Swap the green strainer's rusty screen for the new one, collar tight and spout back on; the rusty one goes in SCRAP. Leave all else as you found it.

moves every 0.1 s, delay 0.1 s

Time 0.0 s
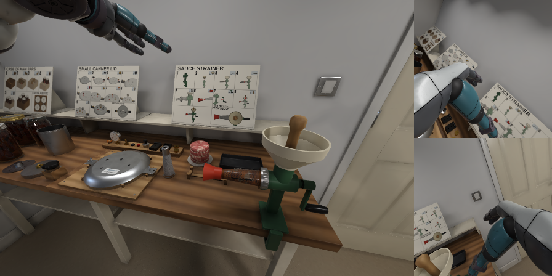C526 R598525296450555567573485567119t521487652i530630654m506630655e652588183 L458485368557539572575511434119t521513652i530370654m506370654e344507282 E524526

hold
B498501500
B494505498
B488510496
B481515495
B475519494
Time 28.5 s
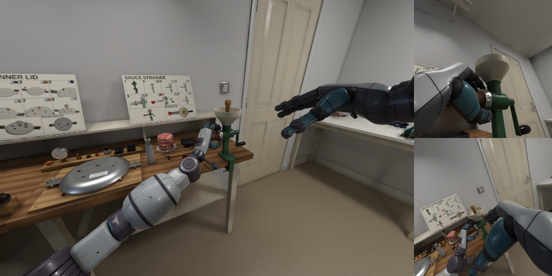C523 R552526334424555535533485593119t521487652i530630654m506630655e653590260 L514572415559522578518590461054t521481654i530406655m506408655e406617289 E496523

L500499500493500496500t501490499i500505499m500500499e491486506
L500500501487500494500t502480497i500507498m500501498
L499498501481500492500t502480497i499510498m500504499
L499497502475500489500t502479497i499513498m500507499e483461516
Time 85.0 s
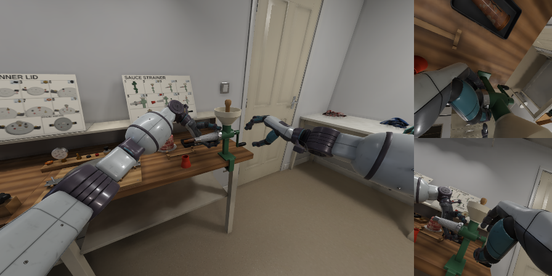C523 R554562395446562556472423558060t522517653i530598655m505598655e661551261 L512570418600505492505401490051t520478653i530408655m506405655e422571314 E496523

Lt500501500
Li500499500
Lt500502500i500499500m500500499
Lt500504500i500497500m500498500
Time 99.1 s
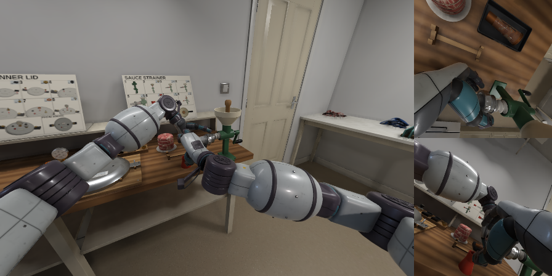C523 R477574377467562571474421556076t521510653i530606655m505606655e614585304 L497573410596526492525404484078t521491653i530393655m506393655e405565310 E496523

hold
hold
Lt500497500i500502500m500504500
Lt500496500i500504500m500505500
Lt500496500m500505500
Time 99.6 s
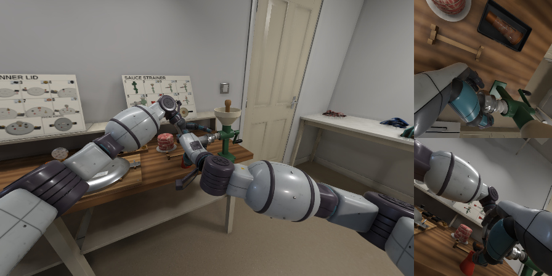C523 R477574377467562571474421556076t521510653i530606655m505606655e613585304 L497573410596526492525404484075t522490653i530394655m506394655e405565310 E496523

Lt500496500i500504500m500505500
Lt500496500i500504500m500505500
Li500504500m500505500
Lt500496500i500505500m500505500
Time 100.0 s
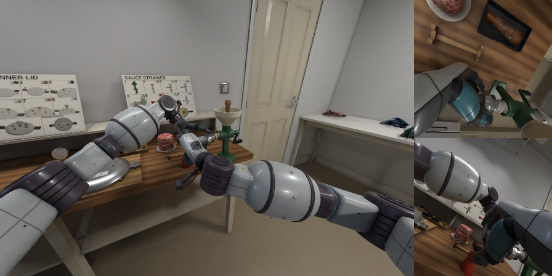C523 R477574377466562571474421556076t521510653i530606655m505606655e613585304 L497573410596526492525404484064t522485653i530400655m506401655e404565310 E496523

Lt500496500i500505500m500505500
Lt500496500i500505500m500505500
Lt500496500i500506500m500505500
Lt500501500i500506500m500501500
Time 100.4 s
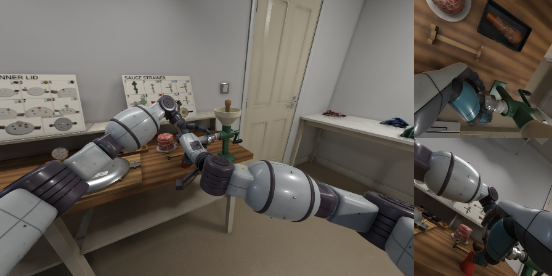C523 R477574377466562571474421556076t521510653i530606655m505606655e613585304 L497573410596526492525404484056t522482654i530405655m506406655e404565310 E496523

Li500506500
Lt500496499i500502499m500502499
Lt500490499i500503499m500503499
Lt501486499i500505499m500504499
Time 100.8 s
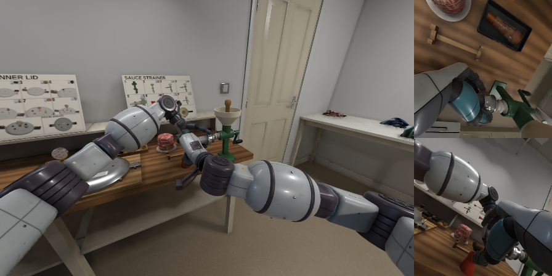C523 R477574377466562571474421556076t521510653i530606655m505606655e613585304 L497573410596526492525404484054t522482653i530408655m506407655e404565310 E496523

Lt501488499i500506499
Li500507499m500505499
hold
R499502503 L500500500500500499500t500489499
R498505506 L500500501500500498500
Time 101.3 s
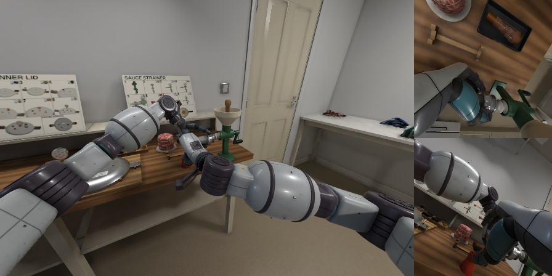C523 R477574377466562571474421556076t521510653i530606655m505606655e613585304 L497573410596526492525404484052t522480653i530408655m506407655e404565310 E496523

R496510512 L500500501500501495500
R494515517 L500500502499502493500
R494516520 L500501502499503492500
R496514518e495504502 L500501502500503492500
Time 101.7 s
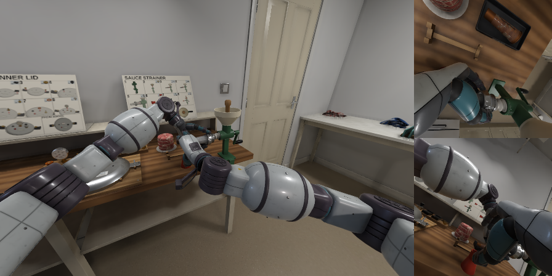C523 R475577381467562571474421556076t521510653i530606655m505606655e611587304 L497573411597520491519403484052t522480653i530408655m506407655e405567310 E496523

R501510514 L500500501500502494500
R506505510 L500499501500502495500
R510501507
R512500506
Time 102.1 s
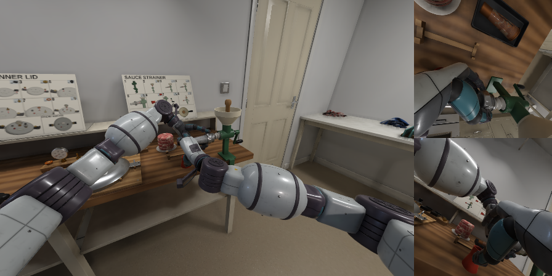C523 R475582387467562571474421556076t521510653i530606655m505606655e611588304 L497572411599512487509402484052t522480653i530408655m506407655e406570310 E496523

R512500506
R513500506
R512499505
R510499504m500500499
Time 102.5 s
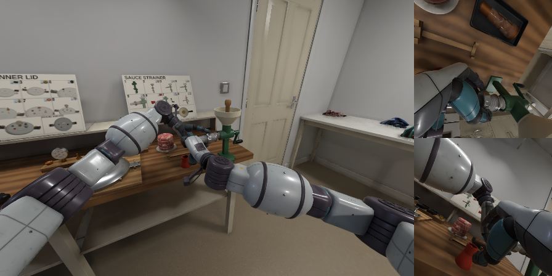C523 R481582390467562571474421556076t521510653i530606655m506606655e615588302 L497572411599511487509402484052t522480653i530408655m506407655e406571310 E496523

R508500504e506495498
R506500503
R504500502
R502500501
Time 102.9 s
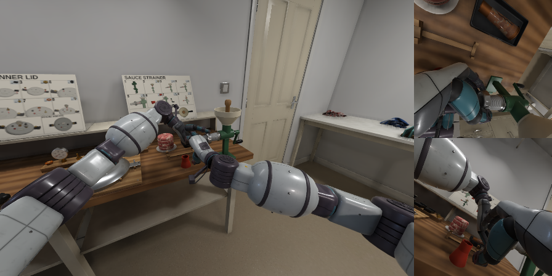C523 R484581392467561571474421556076t521509653i530606655m506606654e617586301 L497572411599511487508402484052t522480653i530408655m506407655e406571310 E496523

Rm500500501
hold
hold
R499499498 L502499501499500500500
R498498496 L505499502
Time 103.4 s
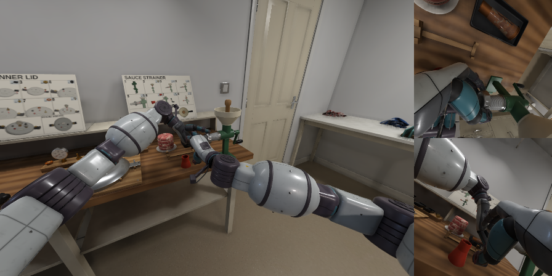C523 R484581392466561571474421556077t521509653i530606655m506607655e617586301 L497572411599511487509402484052t522480653i530408655m506407655e406571310 E496523

R499494490 L509498504499499499500
R502489485 L512498506498499499500
R507483480 L513498507
R512480477e517485494 L514498507498500499500e514492506
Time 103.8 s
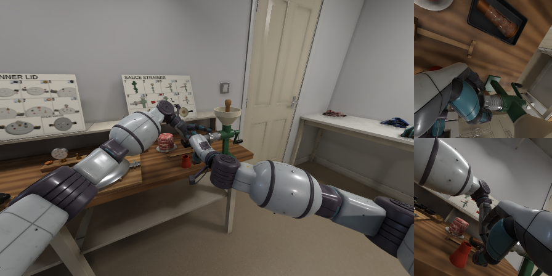C523 R484579388466561571474421556076t521509653i530606655m506606655e618586300 L500572413599509487508401486052t522480653i530408655m506407655e410570311 E496523

R522479481499499500500 L513498506498500499500
R532481488499497501500 L511498506498499499500
R544485498498496502500 L511499505
R552490507497496503500e546479465 L510499504499500499500
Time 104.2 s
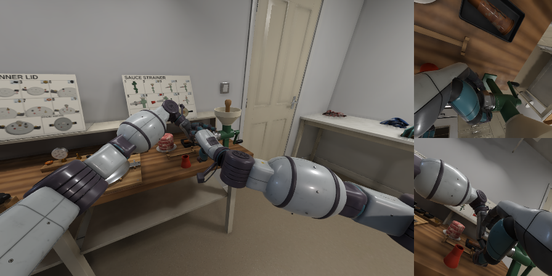C523 R494570380464561570474421556076t521509653i530606655m506606655e632578293 L506571416599507487506401489052t522480653i530408655m506407655e417567314 E496523

R558491514497495503500e545476462 L508499504499500500500
R560493517497494503500e542477460 L507500503499500500500
R561494518497494503500e537478461 L506500503
R561494518497494504500e532476463 L505499503
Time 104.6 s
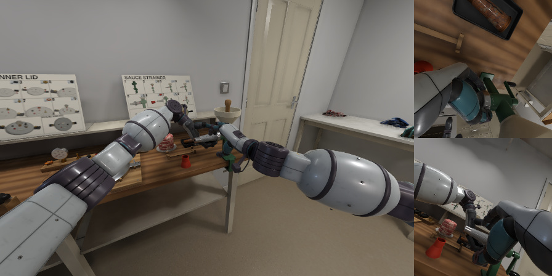C523 R518566385457562565473422557076t521509653i530606655m506606655e649569277 L509571417599507487506401491052t522480653i530408655m506407655e421565315 E496523

R561494518497495504500 L505499502
R560494518497495503500 L505499502
R553495516497495503500 Lt501490499m501507499
R545495513498496503500 L503500501
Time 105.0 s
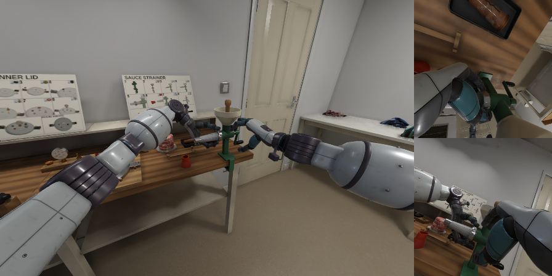C523 R539564391450562560473423557076t521509653i530606655m506606655e657561267 L511571418599507487506401490052t521479653i530409655m505406655e422565316 E496523

R532497509498497502500 L503500501t502490499
R522498506
R511499504
hold
